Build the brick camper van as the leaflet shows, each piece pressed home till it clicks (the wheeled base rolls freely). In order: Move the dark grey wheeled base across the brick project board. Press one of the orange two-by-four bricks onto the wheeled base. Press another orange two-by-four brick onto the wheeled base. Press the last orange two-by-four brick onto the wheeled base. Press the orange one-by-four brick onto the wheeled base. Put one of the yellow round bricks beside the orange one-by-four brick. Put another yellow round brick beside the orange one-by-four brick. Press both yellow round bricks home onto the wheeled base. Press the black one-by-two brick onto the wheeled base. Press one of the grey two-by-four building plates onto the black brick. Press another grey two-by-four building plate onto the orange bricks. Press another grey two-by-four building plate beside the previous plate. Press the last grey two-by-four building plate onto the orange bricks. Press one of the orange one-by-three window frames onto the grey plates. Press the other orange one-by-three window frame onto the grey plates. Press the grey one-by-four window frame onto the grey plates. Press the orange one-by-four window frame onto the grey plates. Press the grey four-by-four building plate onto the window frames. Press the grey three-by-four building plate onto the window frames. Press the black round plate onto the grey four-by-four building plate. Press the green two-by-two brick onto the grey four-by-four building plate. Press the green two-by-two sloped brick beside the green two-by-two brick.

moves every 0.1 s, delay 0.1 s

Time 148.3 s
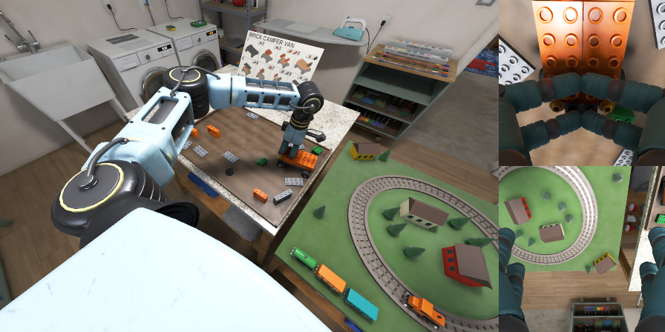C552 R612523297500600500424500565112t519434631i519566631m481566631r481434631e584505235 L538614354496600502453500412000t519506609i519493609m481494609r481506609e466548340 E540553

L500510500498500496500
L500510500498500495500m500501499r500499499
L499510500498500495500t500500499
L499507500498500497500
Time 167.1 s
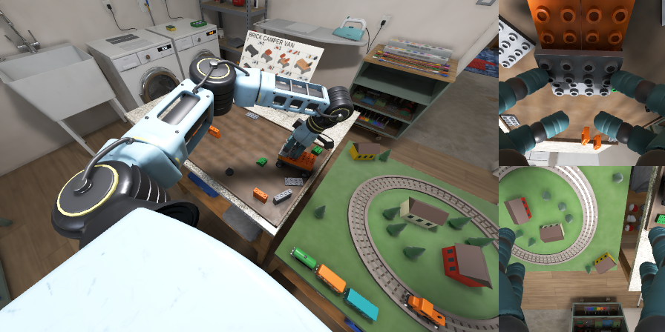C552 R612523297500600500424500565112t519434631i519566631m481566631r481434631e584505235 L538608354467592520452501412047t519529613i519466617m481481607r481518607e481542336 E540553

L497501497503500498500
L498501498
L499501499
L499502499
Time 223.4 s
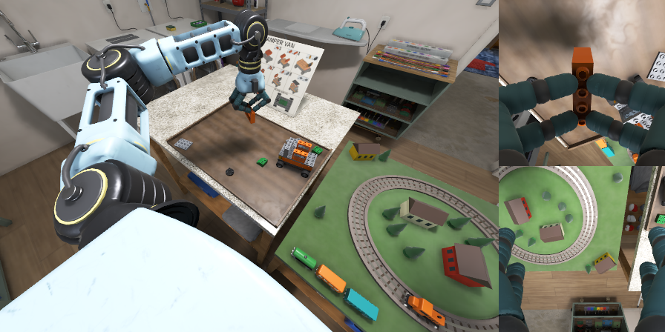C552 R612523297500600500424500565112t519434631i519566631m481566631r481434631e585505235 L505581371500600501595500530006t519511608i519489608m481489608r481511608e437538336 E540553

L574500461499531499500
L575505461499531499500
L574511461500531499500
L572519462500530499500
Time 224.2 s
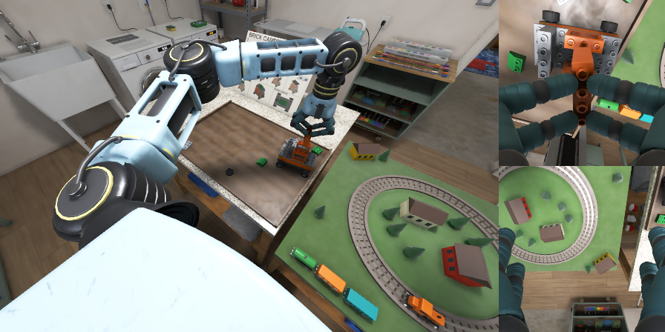C552 R612524297500600500424500565112t519434631i519566631m481566631r481434631e584504235 L550588347499600500594501465006t519511608i519489608m481489608r481511608e475536337 E540553

L516541491e516517496
L506528496
hold
L499506499
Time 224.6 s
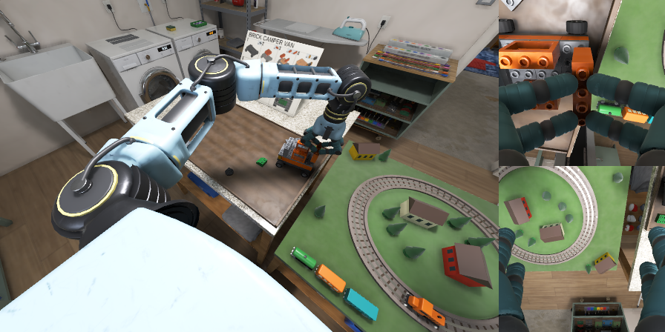C552 R612523297500600500424500565112t519434631i519566631m481566631r481434631e584505235 L558601343499600500589501454006t519511608i519489608m481489608r481511608e482541335 E540553

hold
hold
hold
hold
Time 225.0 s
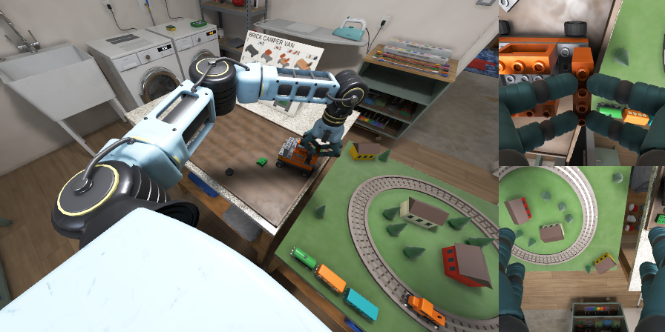C552 R612523297500600500424500565112t519434631i519566631m481566631r481434631e584505235 L558603343500600500589500454006t519511608i519489608m481489608r481511608e482542336 E540553

hold
L499500500500500499500
L498501500
L498502500
hold
L499502499
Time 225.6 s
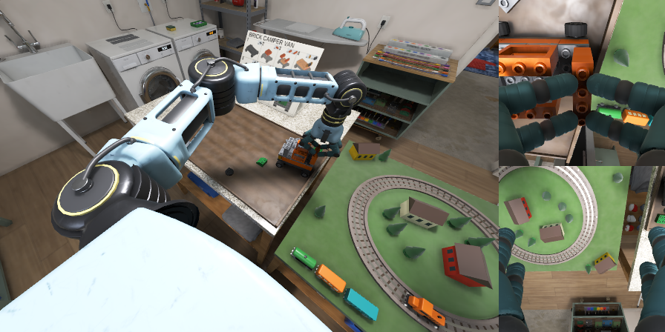C552 R612523297500600500424500565112t519434631i519566631m481566631r481434631e584505235 L558603343501600500589499454006t519511608i519489608m481489608r481511608e481542336 E540553

hold
L499502499
L499502499
L499502499
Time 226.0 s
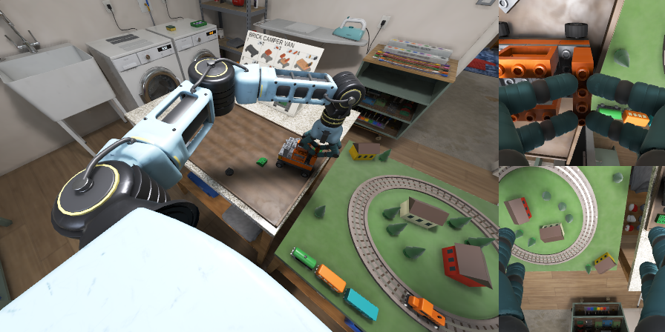C552 R612523297500600500424500565112t519434631i519566631m481566631r481434631e584505235 L558604343501600500589499454006t519511608i519489608m481489608r481511608e481542336 E540553

L499502499
hold
hold
L500501500498500501500
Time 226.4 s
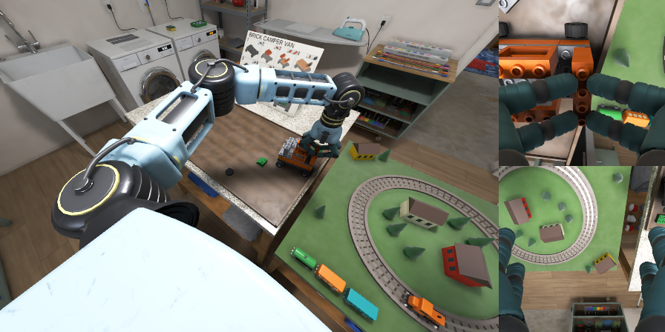C552 R612523297500600500424500565112t519434631i519566631m481566631r481434631e584505236 L558604344501600500589499454006t519511608i519489608m481489608r481511608e482543336 E540553

L500501500496500502500
L500501501495500503500
hold
hold
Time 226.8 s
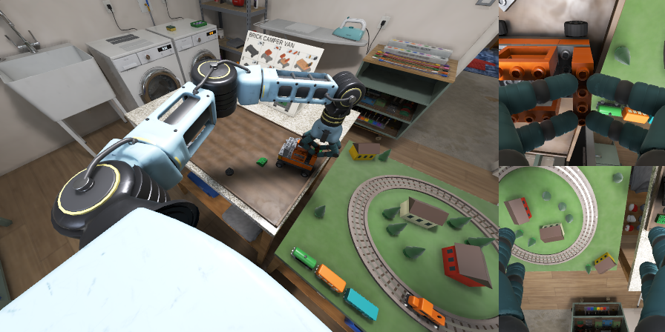C552 R612523297500600500424500565112t519434631i519566631m481566631r481434631e584505236 L558604344499600496589499455006t519511608i519489608m481489608r481511608e483543336 E540553

L500501499500500500500
L499501498502501499500
L499502497504501497500
L498502497506500497500
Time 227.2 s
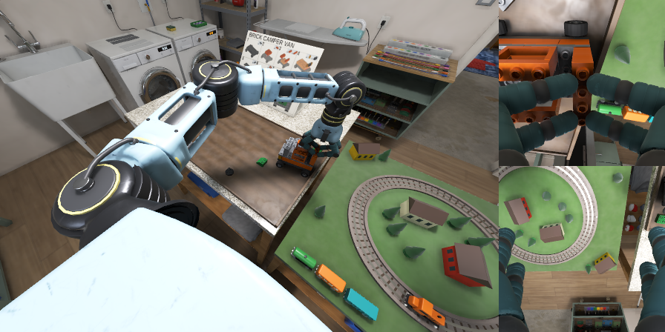C552 R612523297500600500424500565112t519434631i519566631m481566631r481434631e584505236 L558604344499600496589500454006t519511608i519489608m481489608r481511608e483543335 E540553

L498502497506500497500
hold
hold
L499501498501500499500
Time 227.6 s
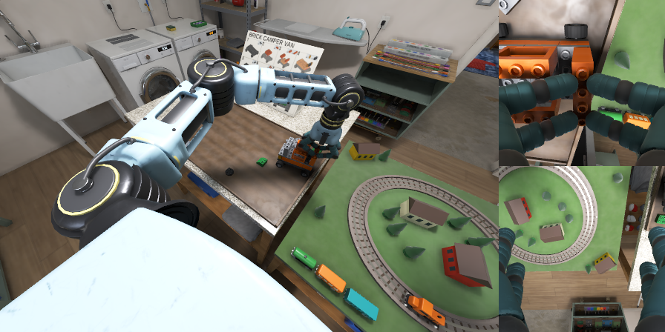C552 R612523297500600500424500565112t519434631i519566631m481566631r481434631e584505236 L558605343502600502589500454006t519511608i519489608m481489608r481511608e481543336 E540553

hold
hold
hold
hold
L500501499498500501500
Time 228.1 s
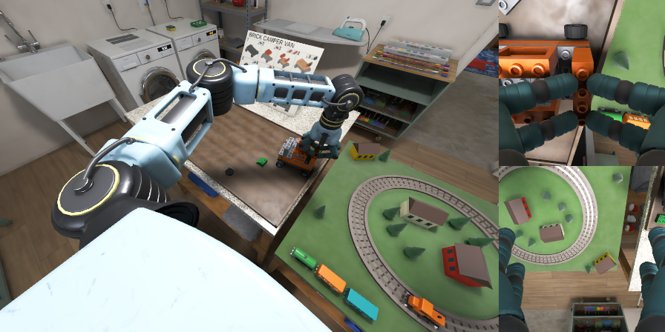C552 R612523297500600500424500565112t519434631i519566631m481566631r481434631e584505235 L558605343502600502589499454006t519511608i519489608m481489608r481511608e480543336 E540553

L500501500497500502500
L500502501496500503500
L500502501495500502500
hold
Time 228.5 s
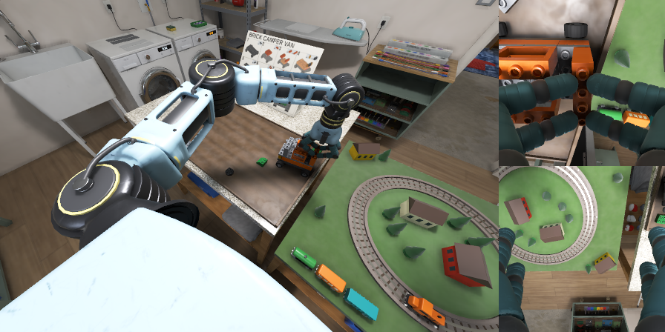C552 R612523297500600500424500565112t519434631i519566631m481566631r481434631e584505236 L558605344500600499589499454006t519511608i519489608m481489608r481511608e482543336 E540553

L499502500499500500500
L499502499503500499500
L499502498505500498500
hold
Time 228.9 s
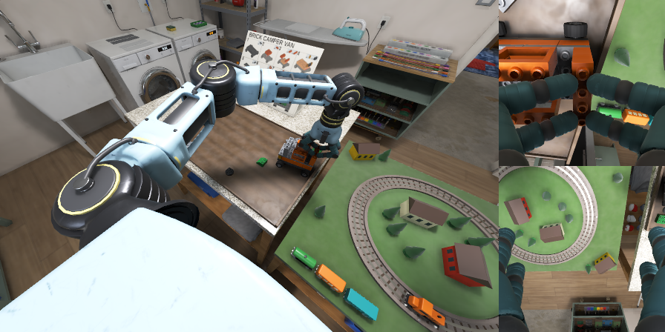C552 R612523297500600500424500565112t519434631i519566631m481566631r481434631e584505236 L558605344500600499589499454006t519511608i519489608m481489608r481511608e482543336 E540553

hold
L499501499499500500500
L500501499498500501500
hold
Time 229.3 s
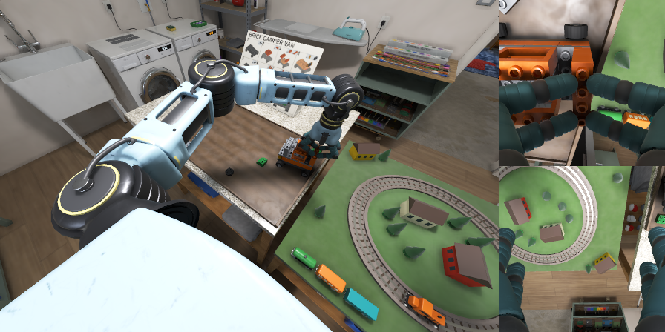C552 R612523297500600500424500565112t519434631i519566631m481566631r481434631e584505236 L558605344501600500589499454006t519511608i519489608m481489608r481511608e481543336 E540553

hold
L499501499500500500500
hold
hold
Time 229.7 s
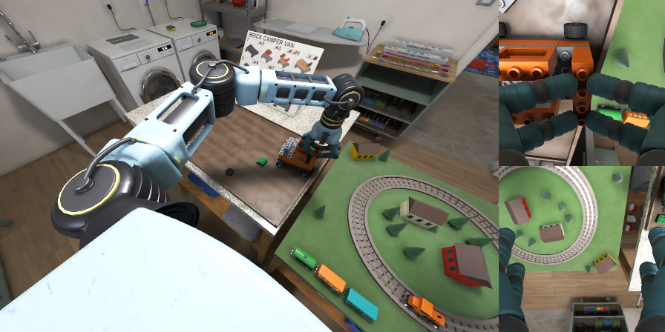C552 R612523297500600500424500565112t519434631i519566631m481566631r481434631e584505236 L558605343501600500589499454006t519511608i519489608m481489608r481511608e482543336 E540553

hold
hold
L499500499t500495497i500508495m500508495r500492494
L499498499t500498499i500504498m500503498r500496498
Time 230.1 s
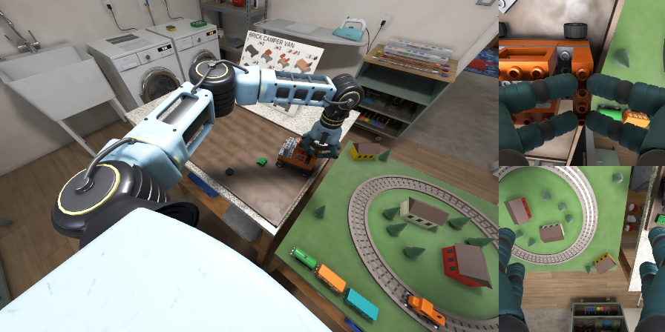C552 R612523297500600500424500565112t519434631i519566631m481566631r481434631e584505236 L558605343501600500589499454006t519511608i519489608m481489608r481511608e482543336 E540553

L499490499t500501500i500499500m500499500r500501500
L499482500500498500500t500503500i500497500m500497500r500503500
L499474501500493500500t500505500i500495500m500495500r500505500
L499473504499485499500t500513502i500487502m500487502r500514502
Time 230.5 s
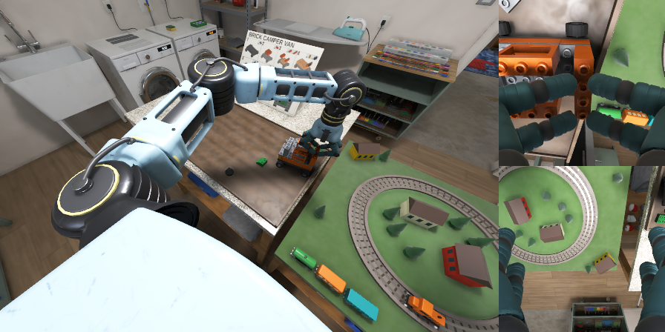C552 R612523297500600500424500565112t519434631i519566631m481566631r481434631e584505235 L558602343501600500589499455009t519513608i519488608m481488608r481512608e481542336 E540553

L500476510498472498500t500520509i500479509m500479509r500521509
L500482517497459498500i500481509
L499488525496448497500t500511506m500487507
L499493531495440497500
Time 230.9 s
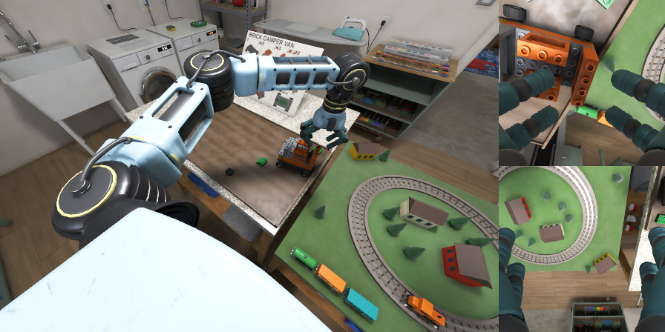C552 R612523297500600500424500565112t519434631i519566631m481566631r481434631e584505235 L558595347503600498599497486046t519532616i519469616m481469616r481531616e481540336 E540553

L498497535495435496500t500502501r500503501
L497500538495433496500
L497502539495432496500
L497504539495432496500
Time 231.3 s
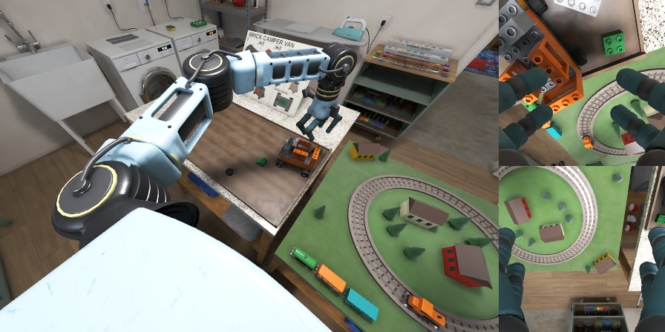C552 R612523297500600500424500565112t519434631i519566631m481566631r481434631e584505235 L558594359509599496584494555053t519535617i519466617m481466617r481534617e480540336 E540553

L497507538495433496500
L497510535495436496500
L498515531496442497500
L498521526497451497500
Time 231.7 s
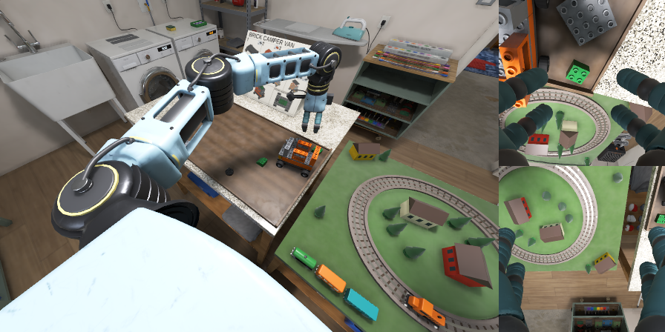C552 R612523297500600500424500565112t519434631i519566631m481566631r481434631e584505235 L557596371515599499525497597053t519535617i519466617m481466617r481535617e481542336 E540553

L498530518498464498500
L498537512499476499500
L497542505e506516498
L497541500
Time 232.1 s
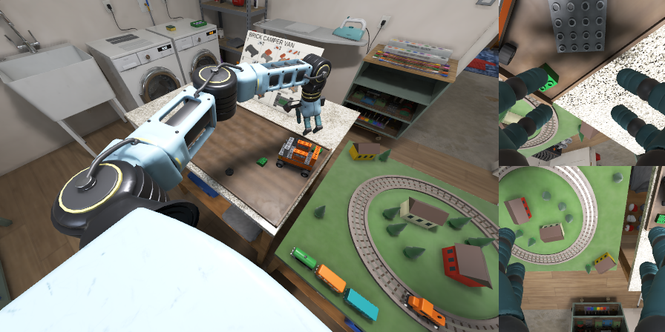C552 R612523297500600500424500565112t519434631i519566631m481566631r481434631e584505235 L557606378517599503485500599053t519535617i519466617m481466617r481535617e482546336 E540553

L498534496
L498526495
L498515496
hold
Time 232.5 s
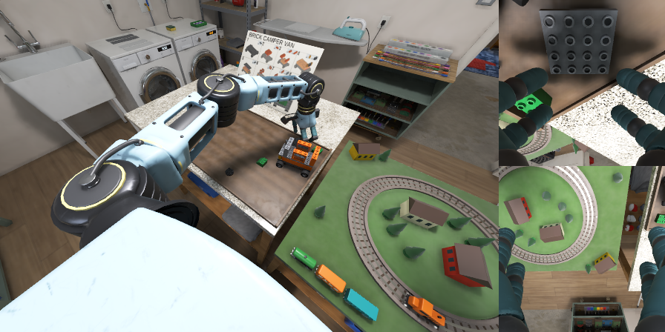C552 R612523297500600500424500565112t519434631i519566631m481566631r481434631e584504235 L557617377517599503483500598053t519535617i519466617m481466617r481535617e483550335 E540553

L499502498
hold
hold
hold
L499505498500499499500
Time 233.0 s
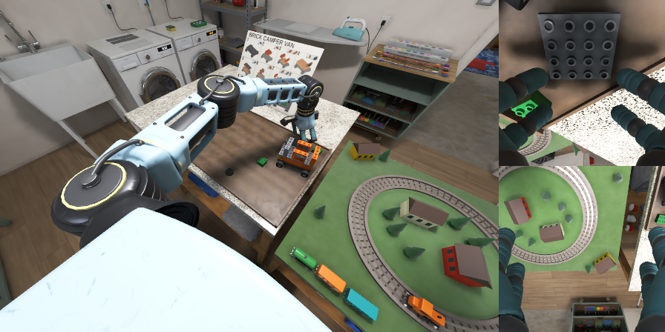C552 R612523297500600500424500565112t519434631i519566631m481566631r481434631e584504235 L557619377517599503483500599053t519535617i519466617m481466617r481535617e483551335 E540553

L499511498
L499516497500499500500
L499516498500499500500
L499512498
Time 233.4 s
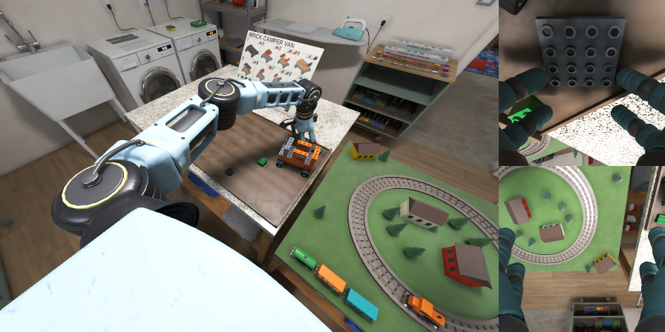C552 R612523297500600500424500565112t519434631i519566631m481566631r481434631e584505235 L557622377517598503482500598053t519535617i519466617m481466617r481535617e483552335 E540553

hold
L499502498
hold
hold
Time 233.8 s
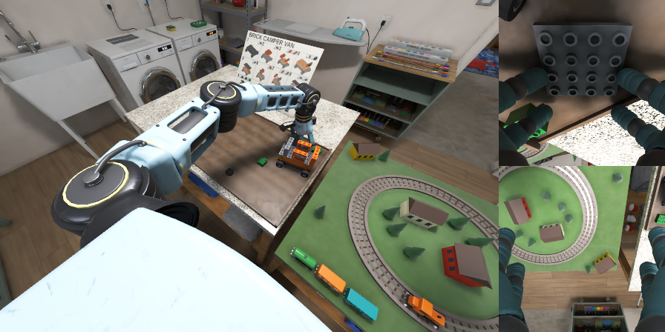C552 R612523297500600500424500565112t519434631i519566631m481566631r481434631e584505235 L557625377517599503481500598053t519535617i519466617m481466617r481535617e483554335 E540553

Lm500506495r500493495
hold
Lm500506495r500494495
Lm500504496r500496496
Lm500503497r500497497
Li500501500m500501500r500499500
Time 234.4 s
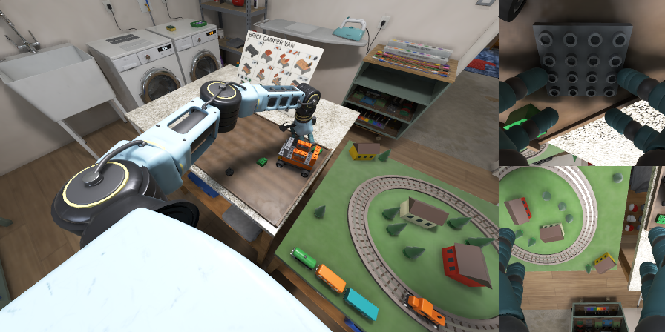C552 R612523297500600500424500565112t519434631i519566631m481566631r481434631e584505235 L556625377517599503481500598053t519535617i519466617m481473612r481527612e483554335 E540553

Lt500497499i500504499m500502500r500498500
Lt500495498i500507498m500504499r500496499
Lt500495499
Lt500495498i500508497
Li500507498m500502499r500498499
hold
L500499499
L500491500
L501479500
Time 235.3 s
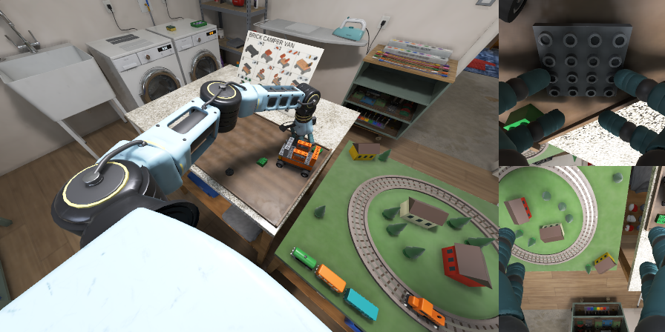C552 R612523297500600500424500565112t519434631i519566631m481566631r481434631e584505235 L556625377517599503481500598048t519532616i519468616m481478610r481522610e483554335 E540553

L501457501500501500500t500493496i500509495m500502498r500498498
L500437499500504500500t500494496i500507495
L498426493500514500500t500495496i500506496m500503498r500497498
L496425484500525500500t500500497i500498497m500496501r500504501
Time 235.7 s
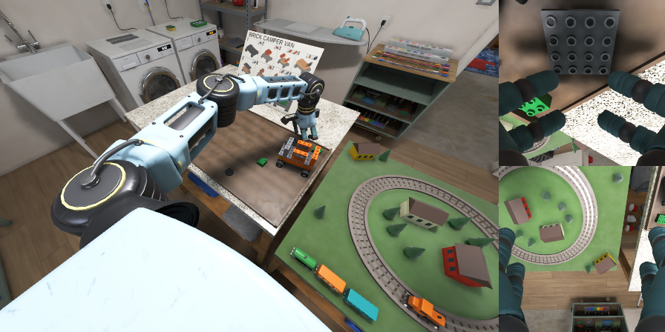C553 R612523297500600500424500565112t519434631i519566631m481566631r481434631e584504235 L557614377517598503483500598033t519526612i519476612m481479608r481521608e482549336 E540553

L494436476500537500500i500497499
L493452474500539500500
L495472481500528500500
L497487489i500499500
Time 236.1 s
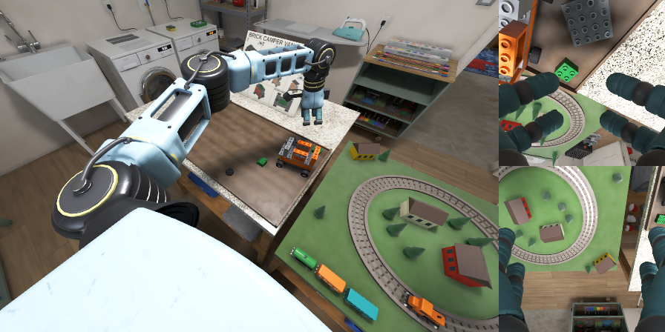C552 R612523297500600500424500565112t519434631i519566631m481566631r481434631e584505235 L556593372518598498515500599034t519525610i519475610m481476609r481524609e478540337 E540553

hold
hold
hold
L501503504500492501500t500504504i500496504m500495504r500505504
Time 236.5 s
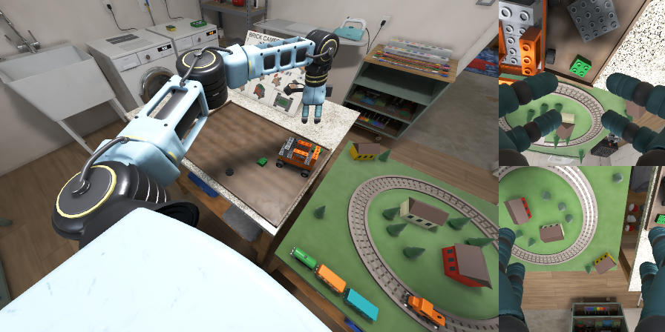C552 R612523297500600500424500565112t519434631i519566631m481566631r481434631e584505235 L555590369517598496527500596034t519525609i519475610m481475609r481525609e477539337 E540553

L502508509500484502500t500510508i500491508m500490508r500510508
L503520517500473503500t500509507i500491507
L503530521500467504500
L501542519500469504500
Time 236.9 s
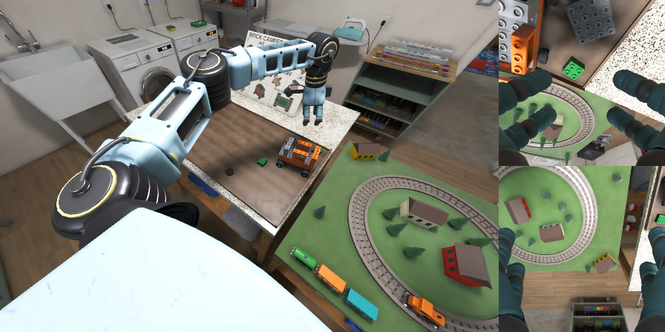C552 R612523297500600500424500565112t519434631i519566631m481566631r481434631e584505235 L556592372516599497514500599049t519533616i519468616m481468615r481532615e480540336 E540553

L500550513501476503500
L499552505501485502500
L497550500
L497540497
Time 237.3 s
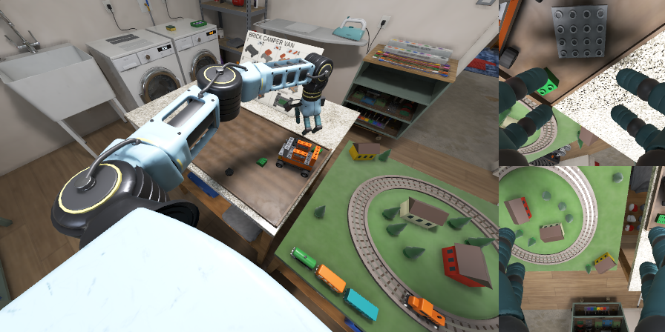C552 R612523297500600500424500565112t519434631i519566631m481566631r481434631e584504235 L556607378512599501484501599053t519534617i519466617m481466617r481534617e485546334 E540553

L497530496
L498517496
hold
L499502498
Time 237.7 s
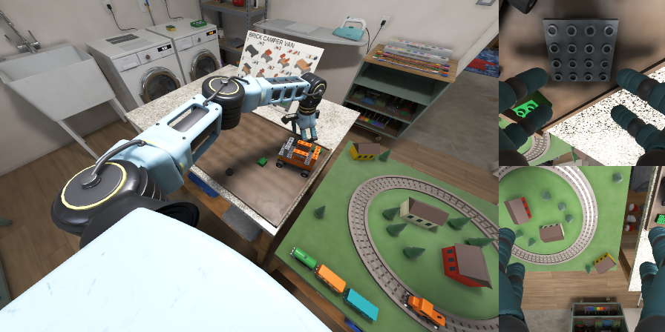C552 R612523297500600500424500565112t519434631i519566631m481566631r481434631e584504235 L556618377511599502482500598053t519534617i519466617m481466617r481534617e485551334 E540553

hold
hold
hold
L499505498
L499511498
